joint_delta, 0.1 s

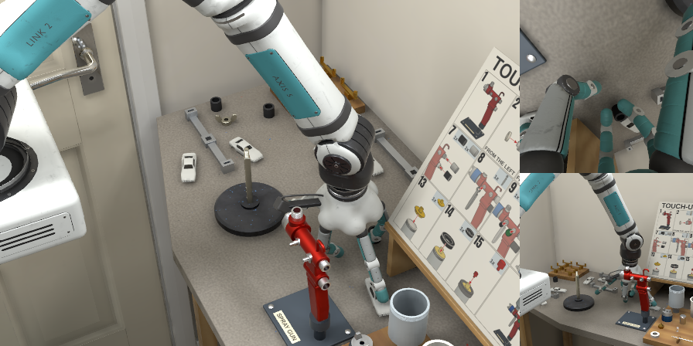R joints 22 41 109 26 28 -59, 560 -148 27, 15 16 -98, 96 22 18, 33, tips 0 -25 147, 113 -37 129, 15 20 146, -14 20 147, -113 -37 129. Torso joints 759. Base. Camera 68 -989 1030, 28 70 -66, 91 -41 -4

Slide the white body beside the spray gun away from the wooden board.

R496498504502497501501t500500500i501500500m499500500r500500500l501500501 B500500500
